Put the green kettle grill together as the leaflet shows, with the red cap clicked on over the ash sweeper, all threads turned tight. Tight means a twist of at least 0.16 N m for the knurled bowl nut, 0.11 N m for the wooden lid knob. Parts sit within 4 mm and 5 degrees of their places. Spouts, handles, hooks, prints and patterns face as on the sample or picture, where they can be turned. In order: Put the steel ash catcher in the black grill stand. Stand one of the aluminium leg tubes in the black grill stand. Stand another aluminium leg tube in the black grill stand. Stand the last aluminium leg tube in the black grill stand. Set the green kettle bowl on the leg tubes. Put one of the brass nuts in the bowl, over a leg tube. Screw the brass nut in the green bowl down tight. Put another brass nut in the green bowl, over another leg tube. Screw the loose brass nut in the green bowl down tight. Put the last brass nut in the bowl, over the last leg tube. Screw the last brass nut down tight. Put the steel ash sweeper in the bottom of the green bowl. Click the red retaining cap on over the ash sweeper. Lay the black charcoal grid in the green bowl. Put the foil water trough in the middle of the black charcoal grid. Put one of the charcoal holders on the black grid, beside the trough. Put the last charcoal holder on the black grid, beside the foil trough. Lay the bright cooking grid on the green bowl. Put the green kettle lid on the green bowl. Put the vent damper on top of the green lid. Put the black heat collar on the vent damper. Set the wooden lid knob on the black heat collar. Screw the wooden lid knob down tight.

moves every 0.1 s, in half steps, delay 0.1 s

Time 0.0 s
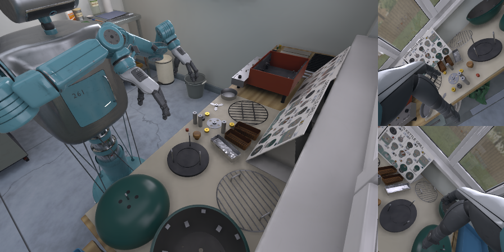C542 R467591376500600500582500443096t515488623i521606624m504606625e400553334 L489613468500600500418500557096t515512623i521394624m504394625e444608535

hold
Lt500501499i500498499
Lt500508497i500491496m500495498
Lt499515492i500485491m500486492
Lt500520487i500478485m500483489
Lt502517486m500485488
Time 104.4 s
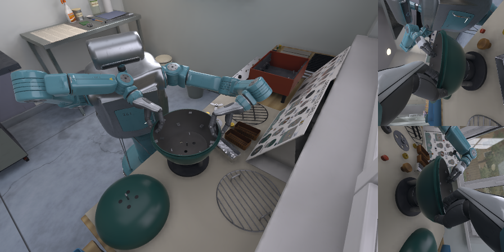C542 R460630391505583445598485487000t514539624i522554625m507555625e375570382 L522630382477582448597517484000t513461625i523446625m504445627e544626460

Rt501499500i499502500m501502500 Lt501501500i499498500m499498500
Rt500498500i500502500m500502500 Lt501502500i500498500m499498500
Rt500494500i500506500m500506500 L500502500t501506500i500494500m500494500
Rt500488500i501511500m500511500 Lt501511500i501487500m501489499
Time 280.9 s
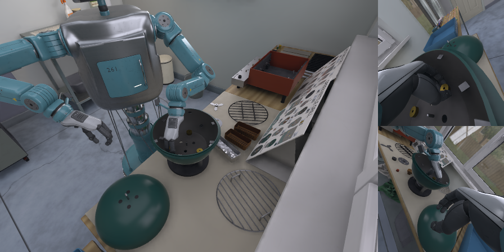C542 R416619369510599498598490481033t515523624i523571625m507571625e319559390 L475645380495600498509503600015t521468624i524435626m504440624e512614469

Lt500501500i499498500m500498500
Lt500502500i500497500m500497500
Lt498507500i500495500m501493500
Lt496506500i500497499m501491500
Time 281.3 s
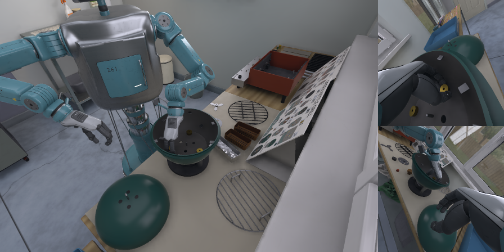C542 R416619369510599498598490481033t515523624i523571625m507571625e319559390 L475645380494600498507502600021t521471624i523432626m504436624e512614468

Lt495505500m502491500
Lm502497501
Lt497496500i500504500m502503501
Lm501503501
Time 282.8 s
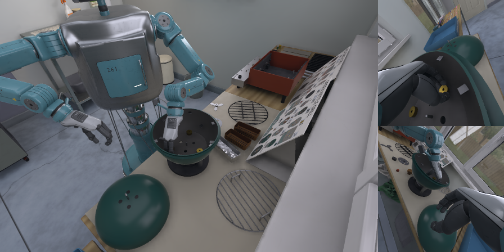C542 R416619369510599498598490481033t515523624i523571625m507571625e319559390 L475645380494600498507502600016t515469624i523439625m506436625e511614468

Lt502476491i498512496m500513494
hold
L500500500500506500500t502475490m499514494
L502500500500534500500t503474490i498512496
L502502500500564500500i498513496
L502502500500580500500t502473489
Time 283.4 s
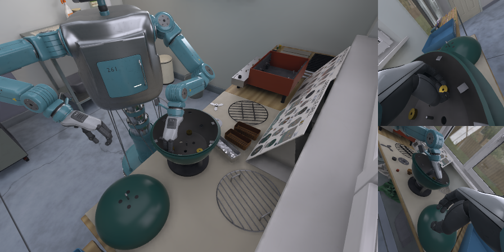C542 R416619369510599498598490481033t515523624i523571625m507571625e319559390 L475645380494600499517502599016t516469624i523439625m506437625e513613468

L500502500500578500500t499470487i498516494m500514494
L498500500500550502500t496471487i498517493m500513494
L497500503500520502500t492472487i498518493
L497500503500506500500t490471487m500511495
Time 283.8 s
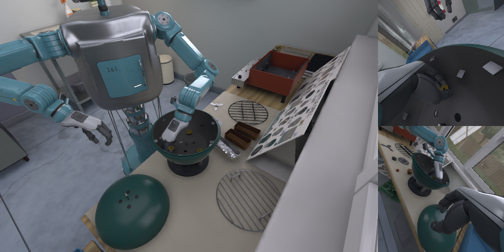C542 R416619368510599498598490481033t515523624i523571625m507571625e319559389 L475645379494600502561503579013t525467623i523437625m505440624e515607464

hold
L497500503t488472488
L498500502500498500500t495486495i499509497m501505497
L499500504500492500500t501500500i500500501m501500500
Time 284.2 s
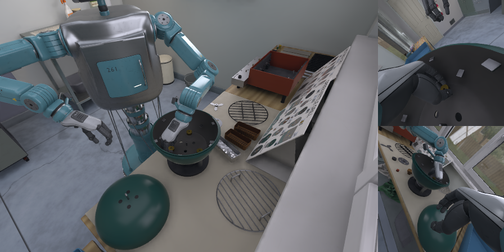C542 R416619369510599498598490481033t515523624i523571625m507571625e319559390 L475645379494600501562503578013t524467623i523437625m505440624e515607464

L501498504502492500500t500501500i500499500m500499500
Lt500502500i500499500m500498500
Lt499502500i500499499
L498500502500500500500t499503500i500498500m500498500
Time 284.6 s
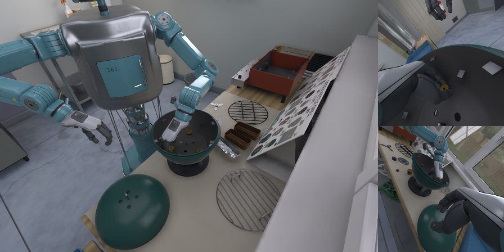C542 R416619368510599498598490481033t515523624i523571625m507571625e319559390 L475645380494600501558502581018t525469624i523434626m505438625e516608464

Lt496506500i500495499m500493500
Lt493506501i500495500m501491500
Lt493505501i501497500
Lt494503500i501500500m501498500
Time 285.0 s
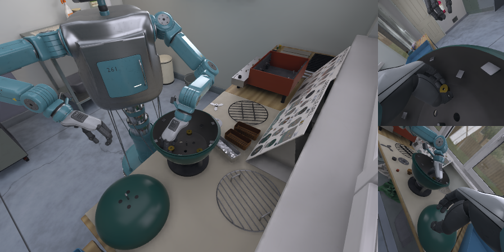C542 R416619369510599498598490481033t515523624i523571625m507571625e319559390 L475645380494600501559502581030t520475624i523430625m506430625e516608465

L500492500t497501500i501500500
L501482504t498503500i500497500m500498500
L507464513
L516448523t499503500
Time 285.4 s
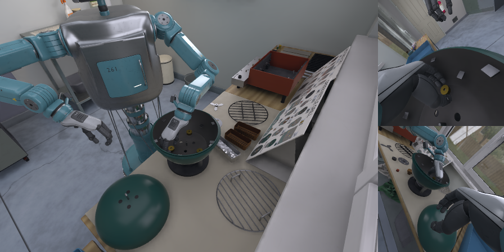C542 R416619369510599498598490481033t515523624i523571625m507571625e319559390 L475643380494600501559502581033t516477624i524429625m506429625e516607465

L526436541
L536430559500498500500
L543432572500498498500
L547436580e552460566
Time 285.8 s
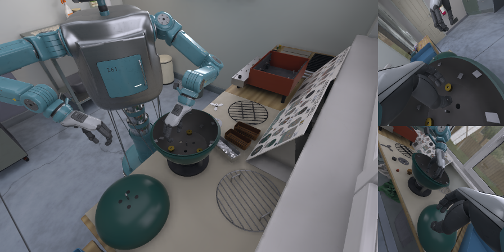C542 R416619369510599498598490481033t515523624i523571625m507571625e319559390 L480631388494600501558503581038t515480624i524427625m506427625e523603471

L550442585
L551450589502498500500
L552464593502498498500
L552478595
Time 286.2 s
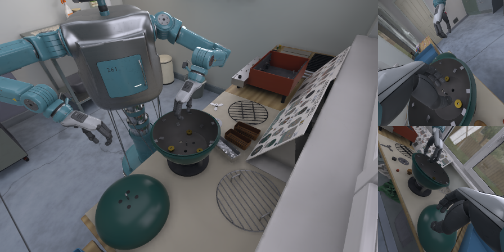C542 R416619369510599498598490481033t515523624i523571625m507571625e319559390 L491618406495600500557502582038t515480624i524427625m506427625e533595487

L553496597
L553512599502498500500
L551528597
L548540592
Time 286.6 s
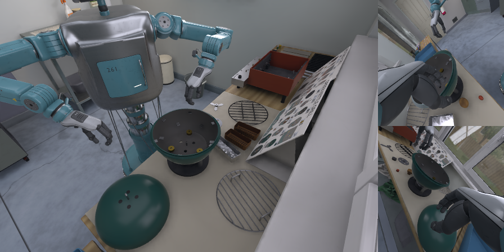C542 R416619369510599498598490481033t515523624i523571625m507571625e319559390 L503617429497600500556502583038t515480624i524427625m506426625e539572518

L547548588500500498500e476336565
L551552587499498496500e469382544
L553554586499496496500
L551558587
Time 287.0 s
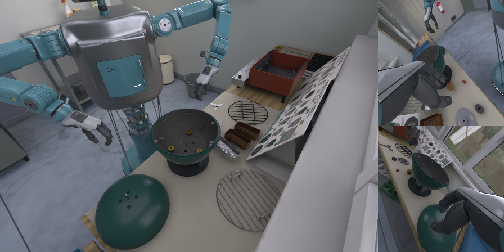C542 R416619368510599498598490481033t515523624i523571625m507571625e319559390 L512626445498600500556501583038t515480624i524427625m506426625e535549528

L548558585
L546558584502500498500
L543558582502498498500
L541558579
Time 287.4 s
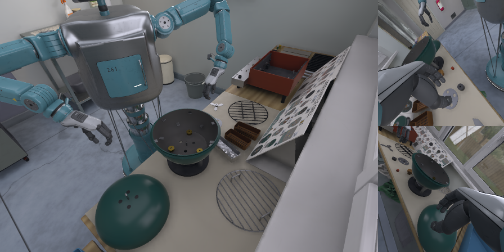C542 R416619369510599498598490481033t515523624i523571625m507571625e319559390 L523640465499600500554500584038t515480624i524427625m506426625e530546537

L536556570
L532552560
L525544546502500498500
L518534533e497520513
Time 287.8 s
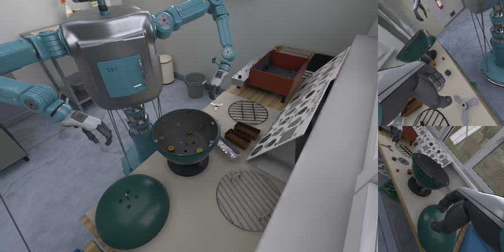C542 R416619369510599498598490481033t515523624i523571625m507571625e319559390 L531651478499600500553500585038t515480624i524427625m506426625e529550540

L511522520e498516509
L506510509
L501504504
hold
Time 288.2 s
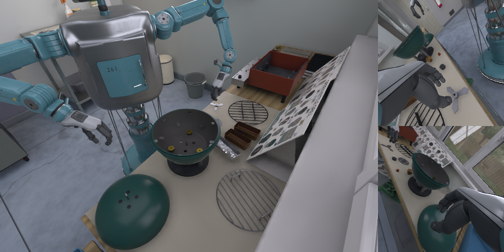C542 R416619369510599498598490481033t515523624i523571625m507571625e319559390 L533655482500600500553500585038t515480624i524427625m506426625e529552541

hold
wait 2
L500508500
L500520500
L500538498
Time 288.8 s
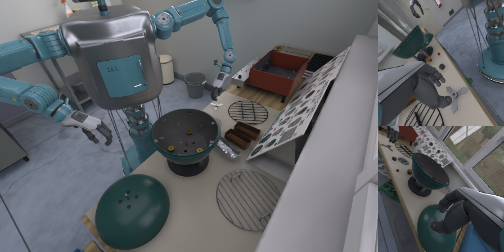C542 R416619369510599498598490481033t515523624i523571625m507571625e319559390 L533655482500600501553499585038t515480624i524427625m506426625e529553541

L500550498498500500500
L500550498e511538487
L500542500
L500528500
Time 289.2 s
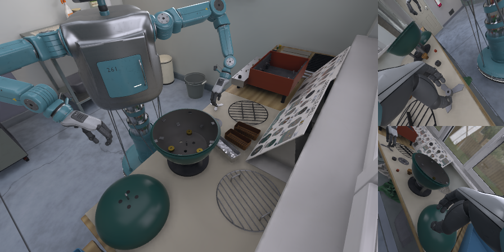C542 R416619369510599498598490481033t515523624i523571625m507571625e319559390 L533666482500600500553500584038t515480624i524427625m506426625e532561538

L500516500
hold
hold
Lt500497500i500503500m500502501
